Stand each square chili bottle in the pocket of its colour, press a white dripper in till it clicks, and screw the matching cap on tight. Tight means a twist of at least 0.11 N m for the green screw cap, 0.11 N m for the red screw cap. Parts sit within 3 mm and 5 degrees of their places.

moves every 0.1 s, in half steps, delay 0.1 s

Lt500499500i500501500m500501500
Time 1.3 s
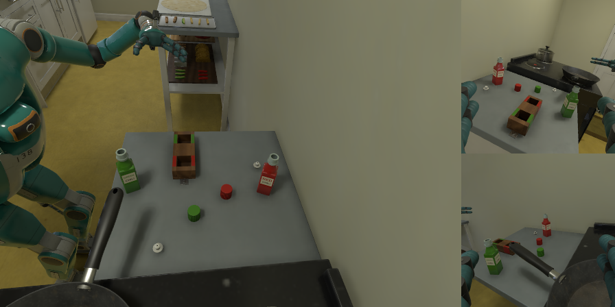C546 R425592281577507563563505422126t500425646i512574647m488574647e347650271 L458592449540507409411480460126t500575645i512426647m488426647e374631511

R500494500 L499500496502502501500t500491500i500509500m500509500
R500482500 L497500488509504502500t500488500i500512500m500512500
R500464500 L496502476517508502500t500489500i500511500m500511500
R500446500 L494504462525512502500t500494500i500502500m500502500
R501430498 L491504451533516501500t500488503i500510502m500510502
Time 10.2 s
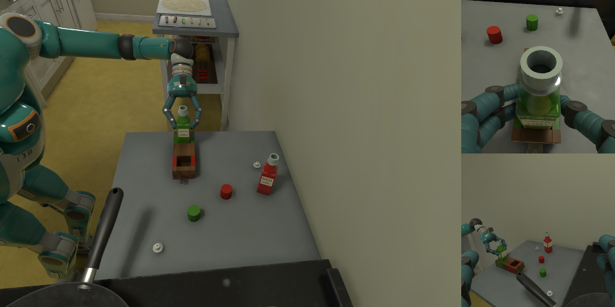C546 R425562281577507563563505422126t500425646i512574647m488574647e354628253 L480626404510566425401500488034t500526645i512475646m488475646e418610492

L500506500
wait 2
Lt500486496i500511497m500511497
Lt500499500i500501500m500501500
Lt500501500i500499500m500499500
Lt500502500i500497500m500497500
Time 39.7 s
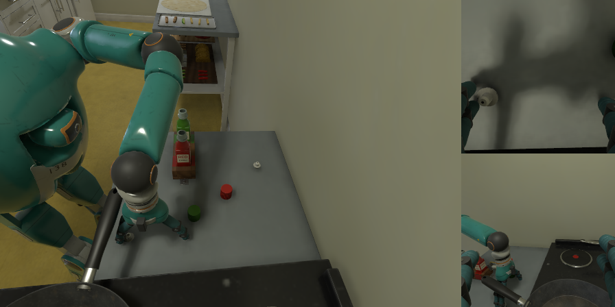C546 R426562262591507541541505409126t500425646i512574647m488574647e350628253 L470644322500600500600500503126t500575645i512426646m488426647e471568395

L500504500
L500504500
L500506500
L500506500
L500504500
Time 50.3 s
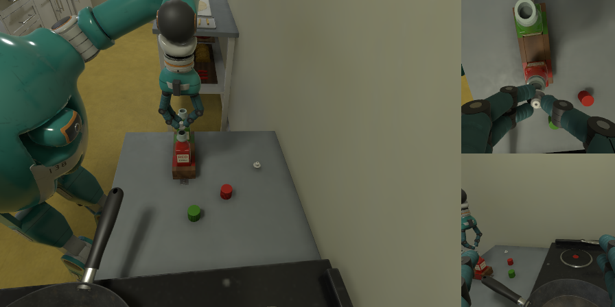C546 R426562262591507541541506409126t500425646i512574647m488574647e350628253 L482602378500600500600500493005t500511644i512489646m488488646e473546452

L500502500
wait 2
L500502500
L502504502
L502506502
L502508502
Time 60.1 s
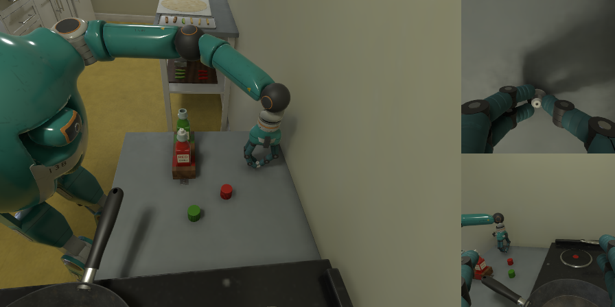C546 R426562262591507541541506409126t500425646i512574647m488574647e350628253 L539642385500600500600500497006t500512644i512489646m488489646e483576434

L484458504t500494498i500506498
L472450508
L456442514t500494498
L444438518e488452554
L436434520e482446556
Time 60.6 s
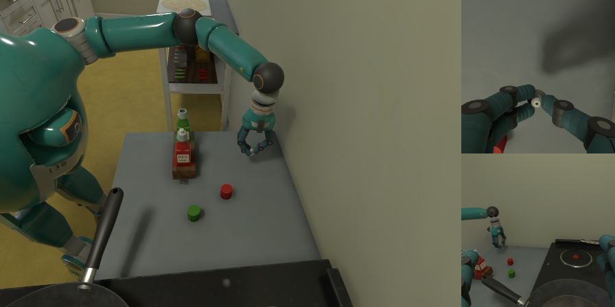C546 R426562262591507541541505409126t500425646i512574647m488574647e350628253 L531629387500600500600500497005t500511644i512489646m488489646e482569442

L430434521
L428436521
L426436521
L424444523
L420452523
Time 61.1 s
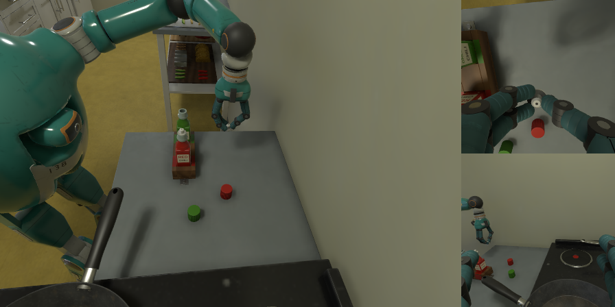C546 R426562262591507541541505409126t500425646i512574647m488574647e350628253 L511611393501600500600499497005t500511644i512489646m488489646e476556457

L414460525
L412468525
L414476525
L420482523
L438488518e478486526
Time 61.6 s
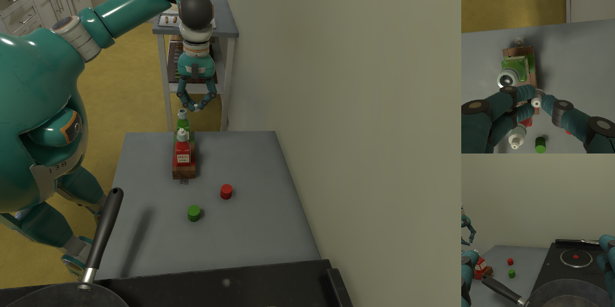C546 R426562262591507541541505409126t500425646i512574647m488574647e350628253 L488602400501600499600499497005t500511644i512489646m488489646e468550471

L456496512e484490518
L476504508e492496508
L490508504
hold
hold
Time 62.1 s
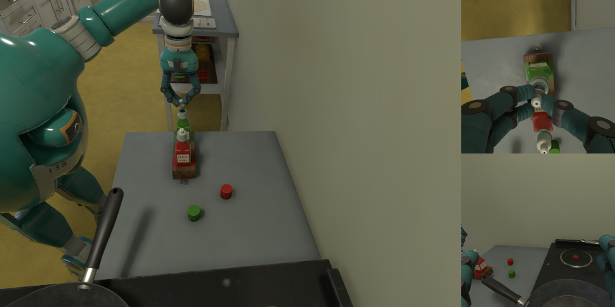C546 R426561262591507541541505409126t500425646i512574647m488574647e350627253 L479602402500600500600500497005t500511644i512489646m488489646e464548476

hold
L502502498
L502504500
L504506500
L504508500
L502510500
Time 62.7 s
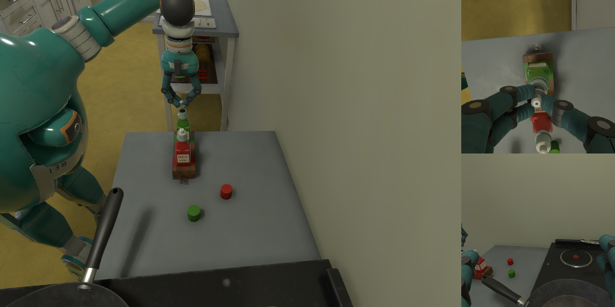C546 R426562262591507541541505409126t500425646i512574647m488574647e350628253 L479603402500600500600500497005t500511644i512489646m488489646e464549476

L500510500
L500510500
L500510500
L500510500
L500510500
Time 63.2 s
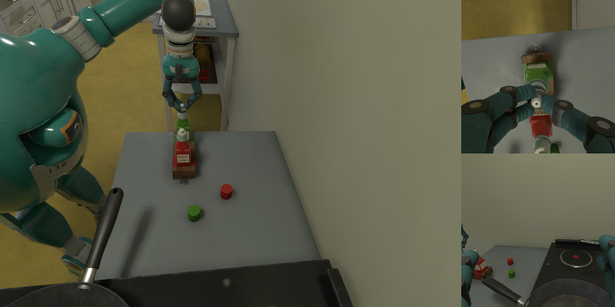C546 R426562262591507541541505409126t500425646i512574647m488574647e350628253 L480606402500600500600500497005t500511644i512489646m488489646e465550476

L500510500
L500510500
L500510500
L500500500
hold
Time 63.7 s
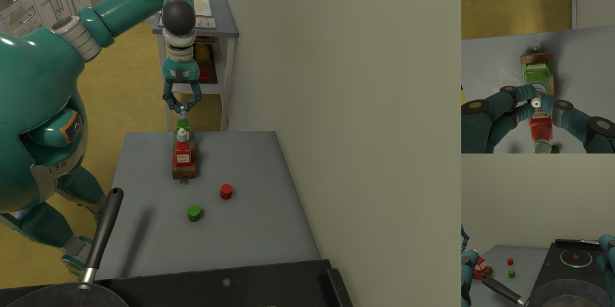C546 R426561262591507541541505409126t500425646i512574647m488574647e350627253 L480608402500600499600500497005t500511644i512489646m488489646e465550476

hold
hold
hold
hold
L500508500
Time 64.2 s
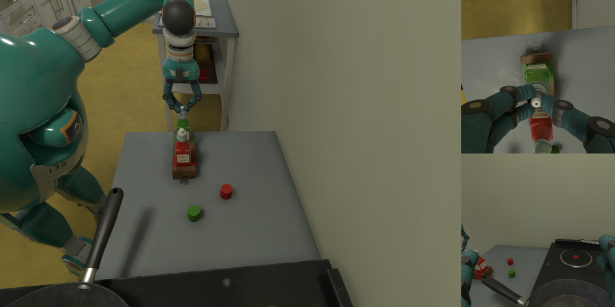C546 R426562262591507541541505409126t500425646i512574647m488574647e350628253 L480608402500600500600500497005t500511644i512489646m488489646e465551476

L500516500t500489495i500510496m500510496
L500524502t500485493i500513495m500513495
L500530502i500513495m500513495
L502536502
L502540502t500485493
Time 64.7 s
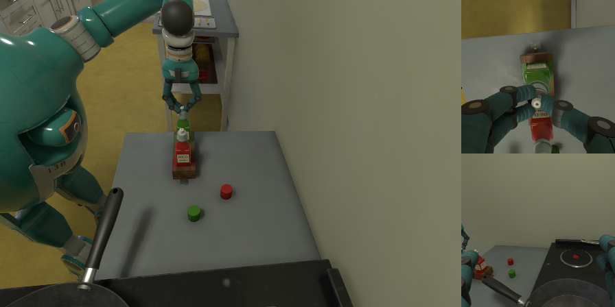C546 R425562262591507541541505409126t500425646i512574647m488574647e350628253 L480608402501600499600499497004t500510643i512490645m488490645e465551476

hold
hold
L502526502i500512496
L502514502t500492497i500506498m500506498
L500506500t500504500i500495500m500495500
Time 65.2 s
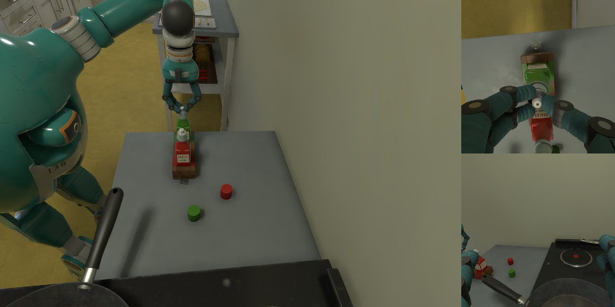C546 R425562262591507541541506409126t500425646i512574647m488574647e350628253 L480608402500600499600500497004t500511643i512490645m488490645e465551476

L500500500t500513502i500487501m500487501
L498496500t500515503i500486502m500486502
L498490500t500509502i500490502m500489502
L500490500t500510500i500487501m500487501
L502490500t500509500
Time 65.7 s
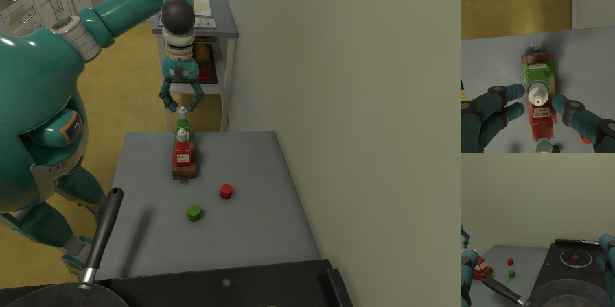C546 R426561262591507541541505409126t500425646i512574647m488574647e350627253 L479607402500600500600500497030t500524646i512477646m488477646e465551476

L502484498t500507500i500493500
L502478496502498500500m500498500
L510474486502490500500
L522472470500484500500
L536476452500476500500
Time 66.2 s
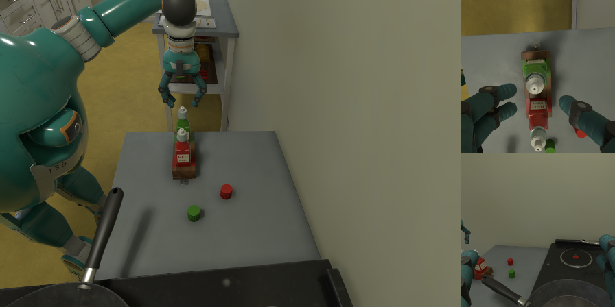C546 R426561262591507541541505409126t500425646i512574647m488574647e350627253 L481601400500600500600500502046t500532645i512469647m488469647e465549474

L548484436500470498500e525484432
L559494422500466498500e527486416
L563500416500464500500
L563512418500464500500
L559522422500464498500
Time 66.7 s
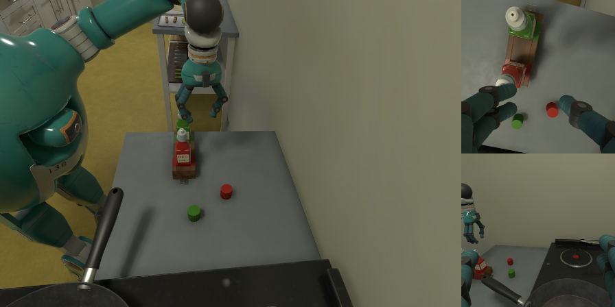C546 R426562262591507541541505409126t500425646i512574647m488574647e350628253 L496598381499600500595501532046t500532645i512469647m488469647e472546454

L553542432500464498500
L546560440500464498500
L540578448500464498500
L534586456500466498500
L528584464500468498500
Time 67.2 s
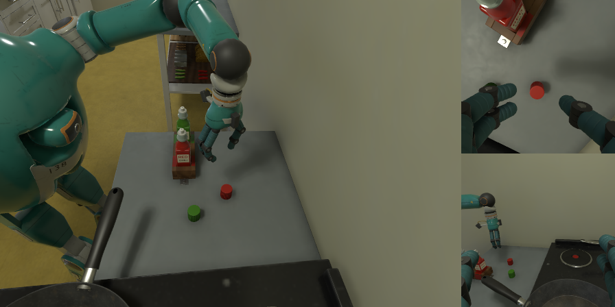C546 R426562262591507541541505409126t500425646i512574647m488574647e350627253 L509614364500600501578500562046t500532645i512469647m488469647e478553433

L524572470498472498500
L518550478498480498500
L510532486500488500500
L504516492
hold
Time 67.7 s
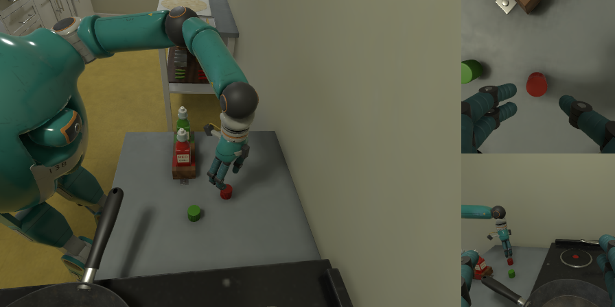C546 R426561262591507541541505409126t500425646i512574647m488574647e350627253 L514628357500600501565500576046t500532645i512469647m488469647e480562423

hold
hold
L500508500t500499500i500501500m500501500
L500520500t500494499i500505499m500505499
L500536500498498498500t500498500i500501500m500501500
L500544498t500493498i500506499m500506499
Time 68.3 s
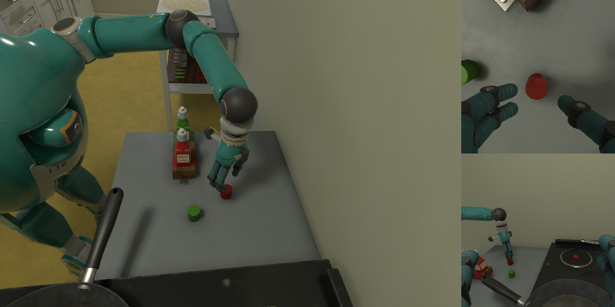C546 R426562262591507541541505409126t500425646i512574647m488574647e350628253 L514632357500600501565500576041t500529645i512471646m488471646e480564423

L500546500t500500501i500502500m500501500
L500540500t500495499i500504499m500504499
L500528500t500502501i500500501m500499501
L500516500
L500506500
